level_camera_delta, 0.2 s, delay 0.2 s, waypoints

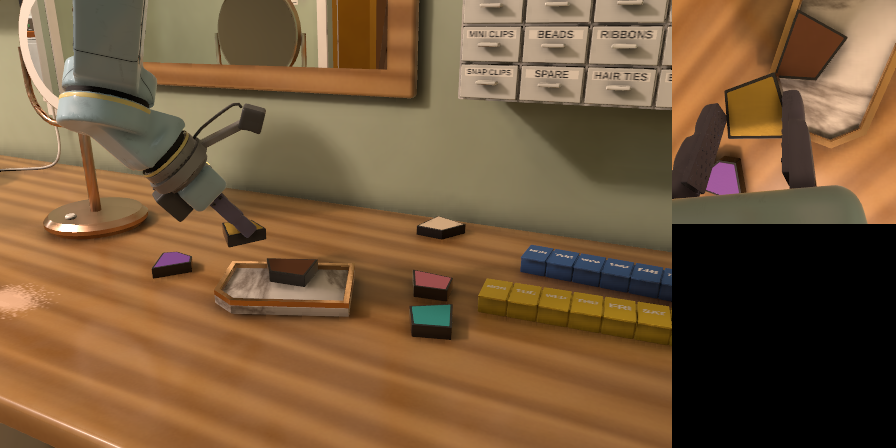R -109 229 649, 59 76 27, 41 1 -91, 44. Camera 306, -1 33 94, 100 2 0

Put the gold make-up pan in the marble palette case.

R500510485500535500498
